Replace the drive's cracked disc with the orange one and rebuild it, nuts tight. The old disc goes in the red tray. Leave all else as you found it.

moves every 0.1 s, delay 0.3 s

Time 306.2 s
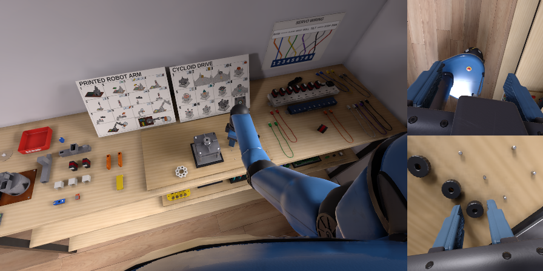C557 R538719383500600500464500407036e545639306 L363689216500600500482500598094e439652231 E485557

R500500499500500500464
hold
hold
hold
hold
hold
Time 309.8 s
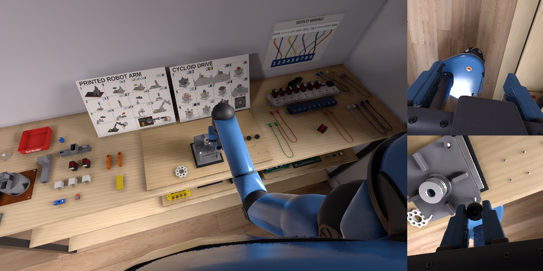C557 R517691360500600500600500503023e541648286 L363689216500600500482500598094e439652231 E485557

R500504502
R500504500
R500504500
R500505500
R500505500
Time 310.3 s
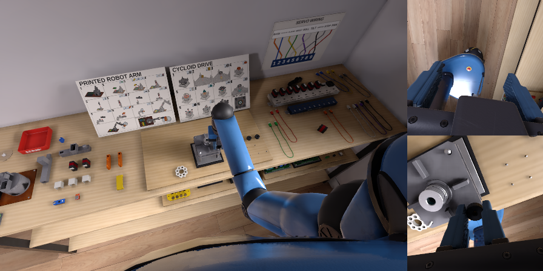C557 R517693362500600500600500503023e540648287 L363689216500600500482500598094e439652231 E485557

R500504500
hold
hold
R500501500501525500500
R500501500501549500500
R500501500500558500500
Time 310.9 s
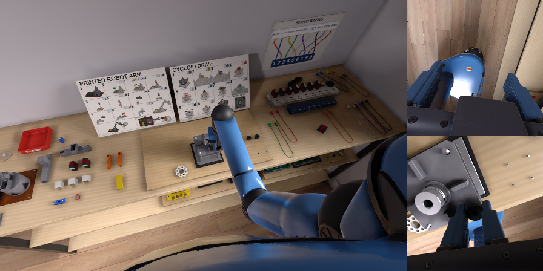C557 R517695362500600500600500503023e540648287 L363689216500600500482500598094e439652231 E485557

R500501500500559500500
R501501500500559500500
R501501500500559500500
R501501500500559500500
R501501500500559500500
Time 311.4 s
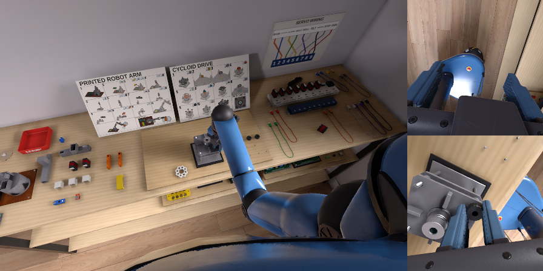C557 R517695362500600500571500430023e541648287 L363689216500600500482500598094e439652231 E485557

R501501500500559500500
R501501500500559500500
R501501500500559500500
R501501500500559500500
R501501500500559500500
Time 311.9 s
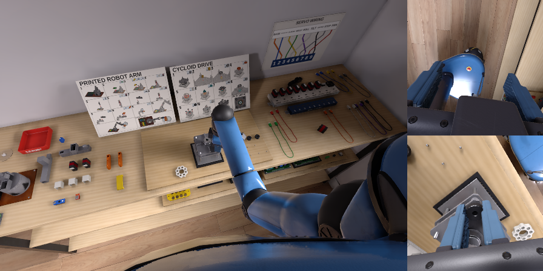C557 R517695362500600500468500405023e541648287 L363689216500600500482500598094e439652231 E485557

R501501500500560500500
R500501500500559500500
R500501500500559500500
R500501500500559500500
R500501500500559500500
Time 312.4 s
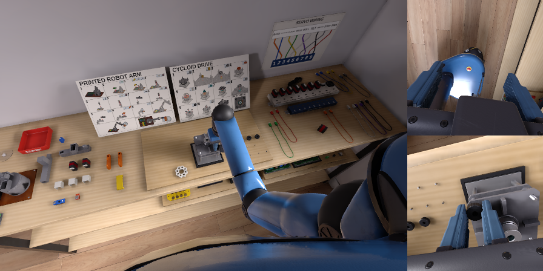C557 R517695362500600500401500488023e541648287 L363689216500600500482500598094e439652231 E485557

R500501500500559500500
R500501500500559500500
R500501500500559500500
R500501500500559500500
R500501501500559500500
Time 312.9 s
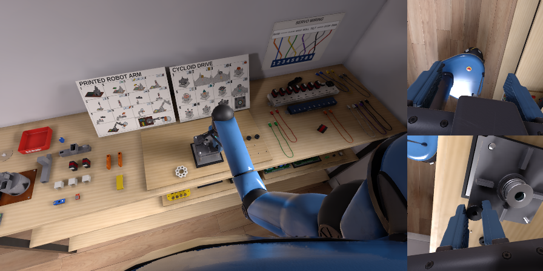C557 R517695362500600500446500584023e541648287 L363689216500600500482500598094e439652231 E485557

R500501501500559500500
R500501501500559500500
R500501501500554500510
R500501501500534500507
hold
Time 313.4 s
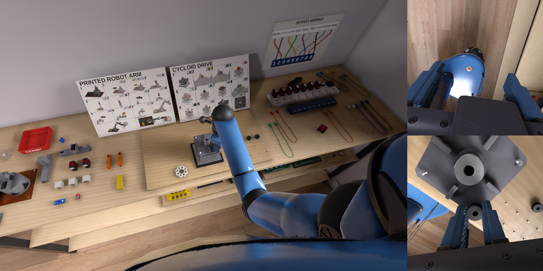C557 R517695362500600500553500585023e541648287 L363689216500600500482500598094e439652231 E485557

R500501501500502500500
hold
hold
hold
hold
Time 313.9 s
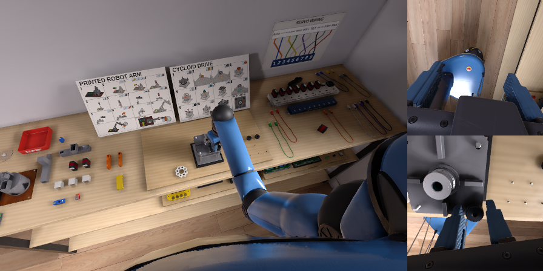C557 R517696362500600500588500547033e541648287 L363689216500600500482500598094e439652231 E485557

R500500500
hold
hold
hold
R500500500500475500500
R500500500500450500500
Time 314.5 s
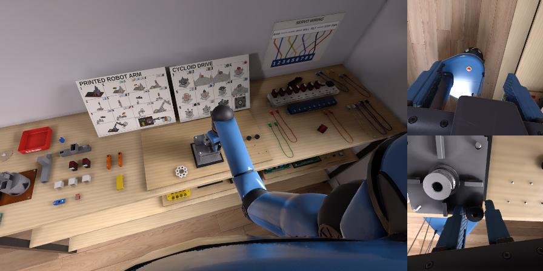C557 R517696362500600500588500547030e541648287 L363689216500600500482500598094e439652231 E485557

R500499500500442500500
R500499500500442500500
R500500500500442500500
R500500500500441500500
R500500499500441500500
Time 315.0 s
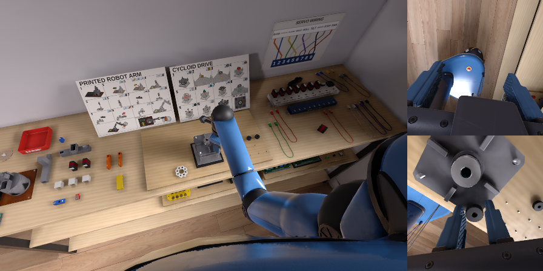C557 R517695362500600500536500593030e541648287 L363689216500600500482500598094e439652231 E485557

R500500499500441500500
R500500500500441500500
R500500500500442500500
R500500500500442500500
R501500500500441500500
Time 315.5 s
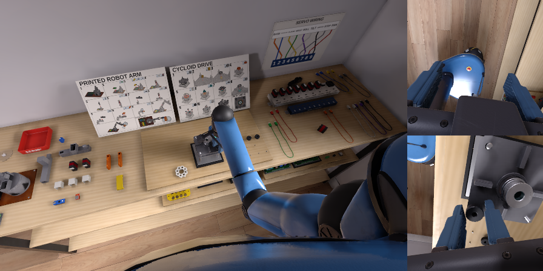C557 R517696362500600500432500573030e541648286 L363689216500600500482500598094e439652231 E485557

R501499500500441499500
R500499500500441499500
R499500500500441500500
R500500500500441500500
R501500500500441500500
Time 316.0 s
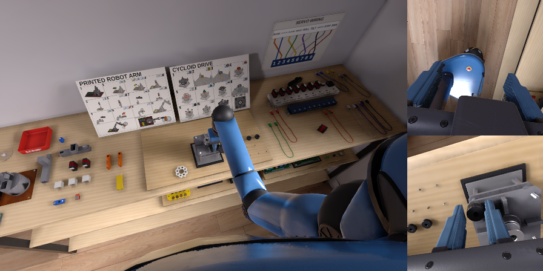C557 R517696362500600500405500470030e541648286 L363689216500600500482500598094e439652231 E485557

R500500500500442500500
R500500500500442499500
R500499500500442499500
R500499499500441500500
R500500500500445500470
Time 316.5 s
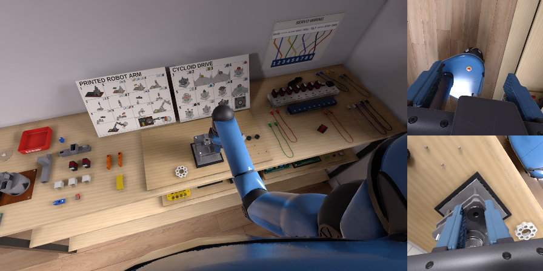C557 R517696362500600500486500401030e541648287 L363689216500600500482500598094e439652231 E485557

R500500500500467500500
R500500500500489500500
hold
hold
hold
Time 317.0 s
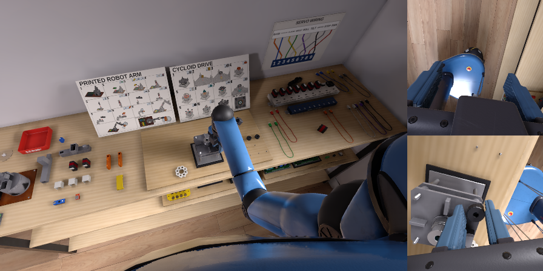C557 R517696362500600500565500424030e541648287 L363689216500600500482500598094e439652231 E485557

R500500500500504500500
R500500500500525500500
R500500500500547500500
R500500500500556500500
R500500501500559500500
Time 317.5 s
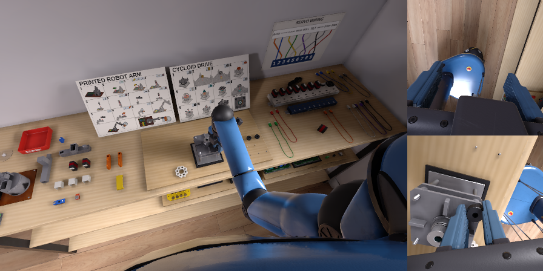C557 R517696362500600500560500420024e541648287 L363689216500600500482500598094e439652231 E485557

R499500501500559500500
R499500501501559500500
R500500501501559500500
R500500501500558500500
R500500501500559500500
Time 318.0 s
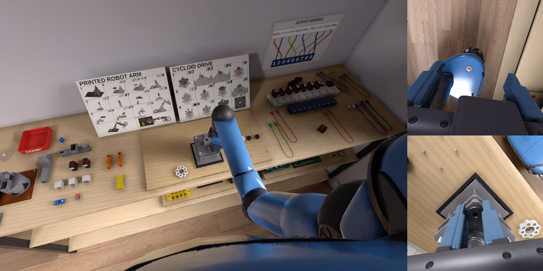C557 R517696362500600500457500410024e541648287 L363689216500600500482500598094e439652231 E485557

R500500501501559500500
R500500502500559500500
R500500502500558500500
R500500502501558499500
R500500502501559499500
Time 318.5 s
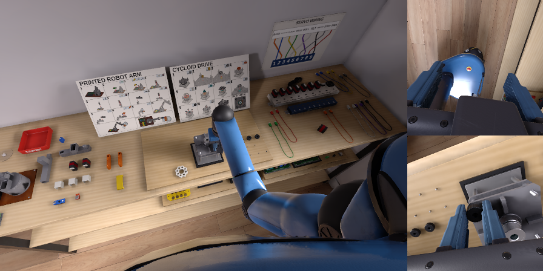C557 R517696362500600500400500499024e541648287 L363689216500600500482500598094e439652231 E485557

R501500501500559500500
R501500501500559500500
R501500501500559499500
R501500501500559499500
R501500501500558500500
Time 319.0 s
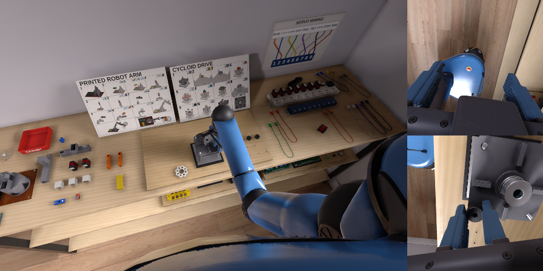C557 R517696362499600500456500590024e541648287 L363689216500600500482500598094e439652231 E485557

R501500501500558500500
R501500501500559500500
R501500500500555500510
R501500500500534500506
hold
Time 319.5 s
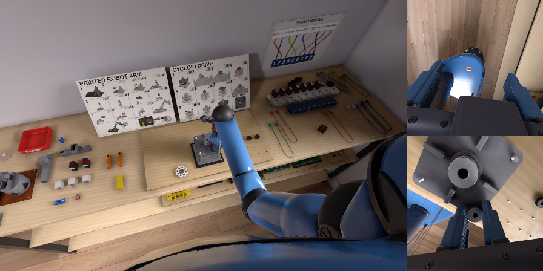C557 R517696362500600500561500579024e541648287 L363689216500600500482500598094e439652231 E485557

R501500500500502500500
hold
hold
hold
hold
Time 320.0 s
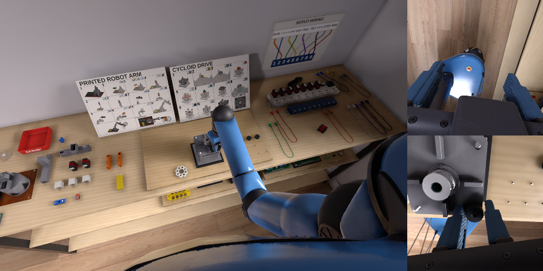C557 R517696362500600500588500547030e541648286 L363689216500600500482500598094e439652231 E485557

R499499500500475500500
R500499500500450500500
R500500500500442500500
R500500500500441500500
R500500500500441500500
R500500500500441500500
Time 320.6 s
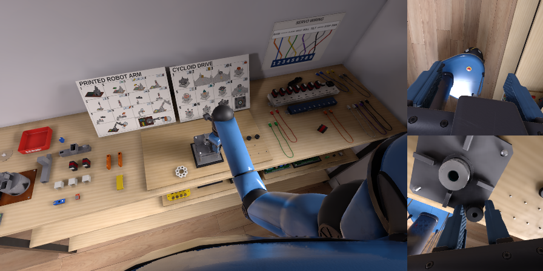C557 R517696362500600500556500583030e541648287 L363689216500600500482500598094e439652231 E485557

R500500500500442500500
R500499500500441500500
R500499500500441500500
R500500500500441500500
R500500500500442500500
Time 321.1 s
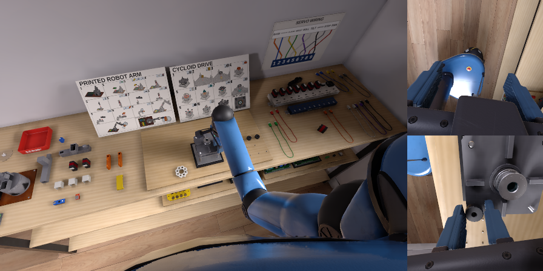C557 R517696362500600500450500587030e541648287 L363689216500600500482500598094e439652231 E485557

R500500500500442500500
R500500499500441500500
R500500499500441500500
R500500500500441500500
R500499500500442500500
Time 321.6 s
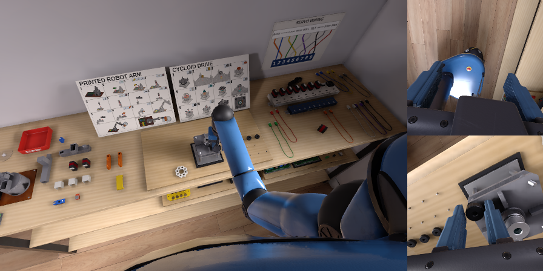C557 R517696362500600500400500492030e541648287 L363689216500600500482500598094e439652231 E485557

R501499500500442500500
R501500500500441500500
R500500500500441500500
R500500500501442500500
R500500500501441500500
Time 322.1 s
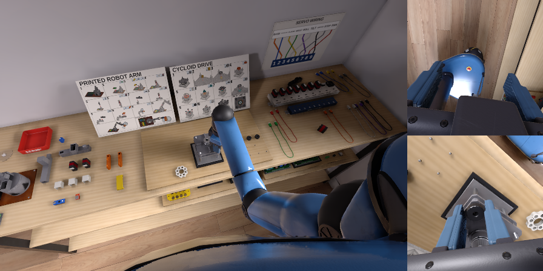C557 R517696362500600500464500407030e541648287 L363689216500600500482500598094e439652231 E485557

R500500500500445500470
R500499500500466500500
hold
hold
R500500500500504500500
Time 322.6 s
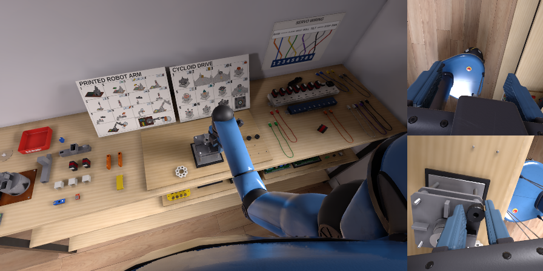C557 R517696363500600500563500422029e541648287 L363689216500600500482500598094e439652231 E485557

R500500500500525500500
R500500500500547500500
R500500500500557500500
R500500501500558500500
R500500501500559500500
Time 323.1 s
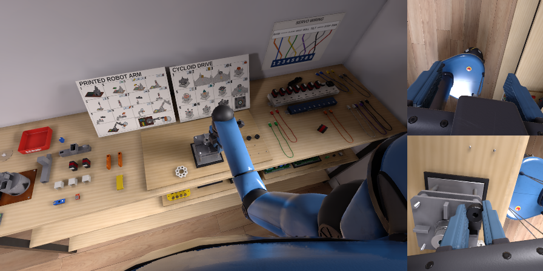C557 R517696362500600500544500410023e541648287 L363689216500600500482500598094e439652231 E485557

R500500501500559500500
R500500501500558500500
R500500501500559500500
R500500501500559500500
R500500501500559500500
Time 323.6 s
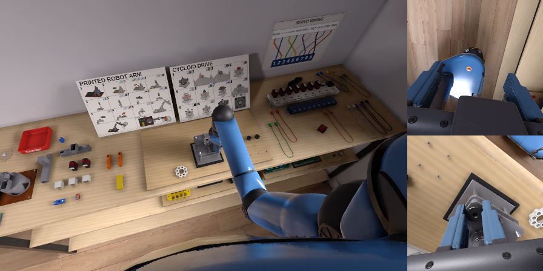C557 R517696362500600500438500421023e541648287 L363689216500600500482500598094e439652231 E485557

R500500501500558500500
R500500501500558500500
R500500501500559500500
R500500501500559499500
R501500501500559499500
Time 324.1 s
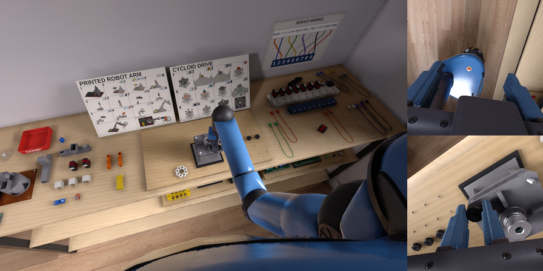C557 R517696362500600500402500521023e541648287 L363689216500600500482500598094e439652231 E485557

R501500501500559500500
R501500501500559500500
R501500501499558500500
R501500501500558500500
R501500501500559500500
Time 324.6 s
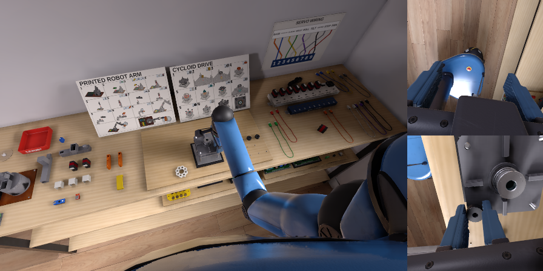C557 R517696362500600500477500597023e541648286 L363689216500600500482500598094e439652231 E485557

R501500501500559500500
R501500500500555500510
R501500500500534500507
R501500500500512500500
R500500500
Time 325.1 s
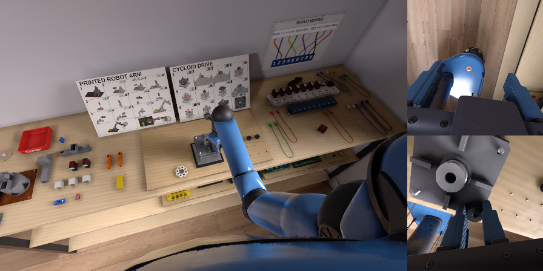C557 R517696362500600500577500564023e541648287 L363689216500600500482500598094e439652231 E485557

hold
hold
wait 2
R500500500500477500500
R500500500500454500500
R501500500500447500500
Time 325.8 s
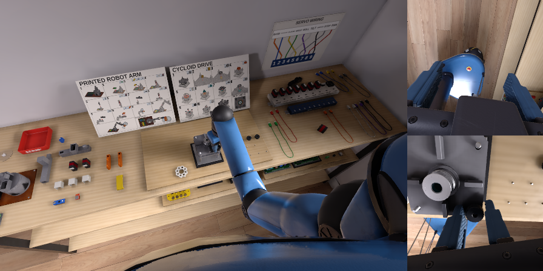C557 R517696362500600500588500547030e541648287 L363689216500600500482500598094e439652231 E485557

R501499500500447500500
R500499500500446500500
R500500500500446500500
R500500500500446500500
R500500499499446500500
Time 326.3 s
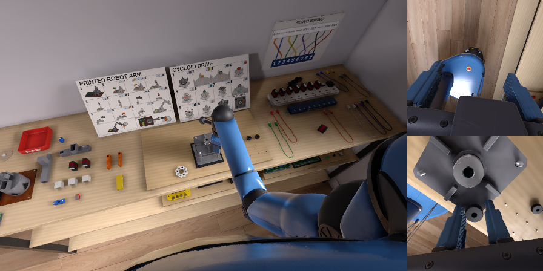C557 R517696362500600500532500595030e541648286 L363689216500600500482500598094e439652231 E485557

R500500499499447500500
R500500500500447500500
R500500500500446500500
R500499500500446500500
R500499500500446500500
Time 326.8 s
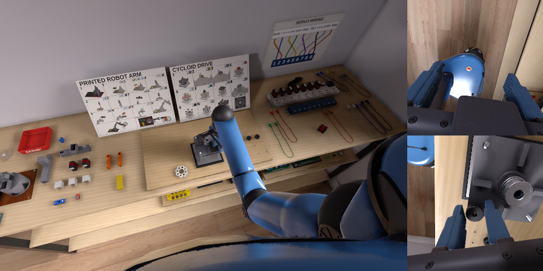C557 R517696362500600500435500576030e541648287 L363689216500600500482500598094e439652231 E485557

R500500500500447500500
R500500500500447500500
R500500500500446500500
R500500500500446500500
R500500500500446500500
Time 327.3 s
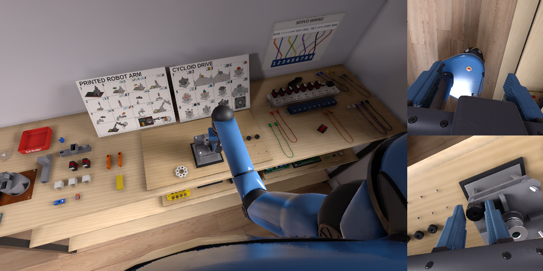C557 R517696362500600500401500484030e541648287 L363689216500600500482500598094e439652231 E485557

R500499500500446500500
R500499500500447500500
R500500500500447500500
R500500500500446500500
R500500500500446500500
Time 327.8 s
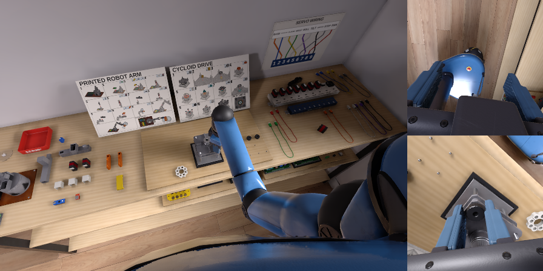C557 R517696362500600500463500407030e541648287 L363689216500600500482500598094e439652231 E485557

R501500500500450500500
R501500500500469500500
hold
hold
R500499499501500500470
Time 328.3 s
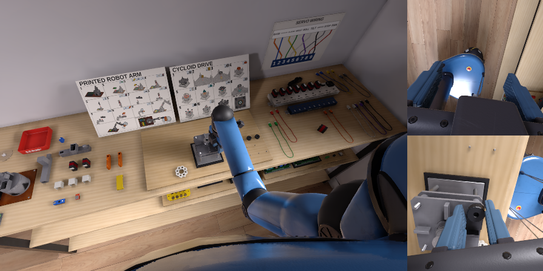C557 R517696362500600500559500419030e541648287 L363689216500600500482500598094e439652231 E485557

hold
R500500500
hold
hold
hold
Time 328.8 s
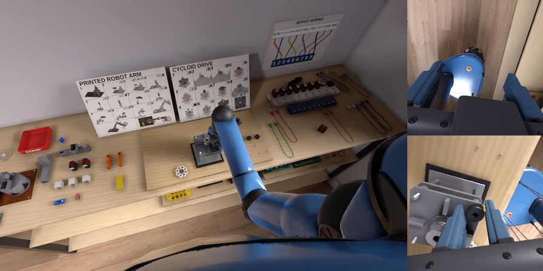C557 R517696362500600500566500425030e541648286 L363689216500600500482500598094e439652231 E485557

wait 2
R500500500500523500500
R500500500500546500500
R500500500500553500500
R500500501500554500500
R500500501500554500500
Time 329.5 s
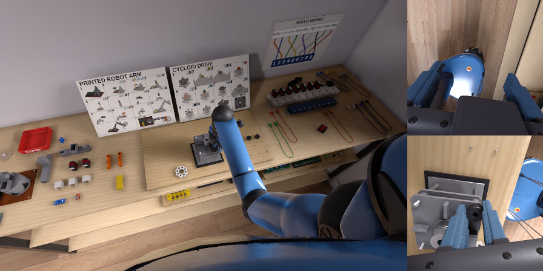C557 R517696362500600500546500411024e541648286 L363689216500600500482500598094e439652231 E485557

R500500501500553500500
R500500501500553501500
R500500501500554501500
R500500501500554500500
R500500501500554500500
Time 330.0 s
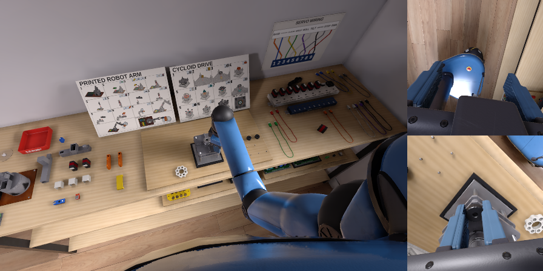C557 R517696362500600500448500414024e541648287 L363689216500600500482500598094e439652231 E485557

R500500501500554500500
R500500501500554500500
R500500501500554500500
R500500501500554500500
R500500501500554500500
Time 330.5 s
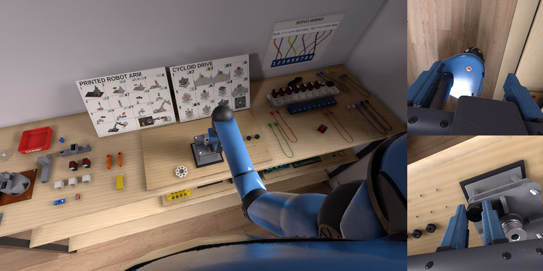C557 R517696362500600500400500500024e541648287 L363689216500600500482500598094e439652231 E485557

R500500501500554500500
R501500501500554500500
R501500501500554500500
R501500501500553500500
R501500501500553500500
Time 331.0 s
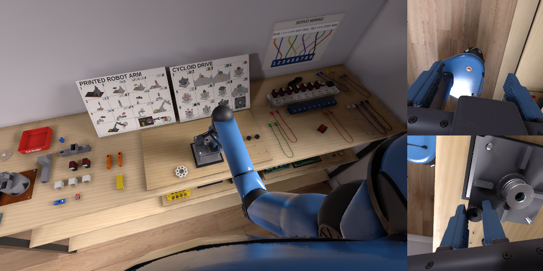C557 R517696362500600500449500586024e541648287 L363689216500600500482500598094e439652231 E485557

R501500501500554500500
R501500501500554500500
R501500501500554500500
R501500500500550500510
R501500500500531500506
